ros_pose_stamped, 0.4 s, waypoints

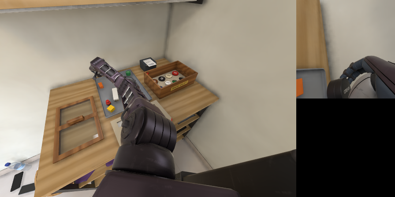R 513 -670 85, 3 -49 -87, 94 -28 19, 36, tips 13 12 105, 20 60 105, 5 61 105, -9 34 48, -18 34 44. Base. Head -83 49. Camera 61 -81 525, 8 -65 -75, -99 -12 0
pose: {position: {x: 0.5130, y: -0.6704, z: 0.0851}, orientation: {x: 0.790, y: 0.559, z: -0.133, w: 0.215}}
gripper: {position: 0.0363}
thumb: {thumb_x: 0.0127, thumb_y: 0.0116, thumb_z: 0.1047}
index: {index_x: 0.0204, index_y: 0.0603, index_z: 0.1054}
middle: {middle_x: 0.0048, middle_y: 0.0607, middle_z: 0.1052}
ring: {ring_x: -0.0086, ring_y: 0.0342, ring_z: 0.0481}
little: {little_x: -0.0180, little_y: 0.0343, little_z: 0.0435}
base: {forward: 0.0000, left: 0.0000, turn_left: 0.000}
head: {pan: -1.448, tilt: 0.849}

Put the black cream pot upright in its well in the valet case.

pose: {position: {x: 0.4255, y: -0.6841, z: 0.1343}, orientation: {x: 0.830, y: 0.497, z: -0.151, w: 0.203}}
gripper: {position: 0.0211}
thumb: {thumb_x: 0.0127, thumb_y: 0.0261, thumb_z: 0.1027}
index: {index_x: 0.0194, index_y: 0.0540, index_z: 0.1041}
middle: {middle_x: 0.0050, middle_y: 0.0540, middle_z: 0.1032}
ring: {ring_x: -0.0085, ring_y: 0.0351, ring_z: 0.0472}
little: {little_x: -0.0180, little_y: 0.0353, little_z: 0.0425}
base: {forward: -0.0001, left: 0.0000, turn_left: 0.000}
